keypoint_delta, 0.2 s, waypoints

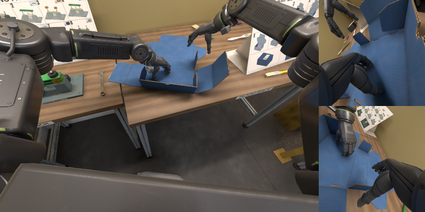R 180 353 541, 0 100 0, -82 0 57, 81, tips 13 -10 103, 18 89 104, 3 89 105, -10 88 102, -24 84 88. L 9 452 466, 1 100 1, -85 1 -53, 60, tips 13 -3 104, 17 -75 105, 4 -77 105, -10 -76 102, -23 -76 91. Base. Head 6 57. Camera 467, 0 84 54, 100 0 0

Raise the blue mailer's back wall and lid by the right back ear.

R501506500489500510512499495t500513501i500490501m500489500r500490500l501491504 L500512501501500501494502495t498497501i500500500m501498502r500500500l500499499 B500500500
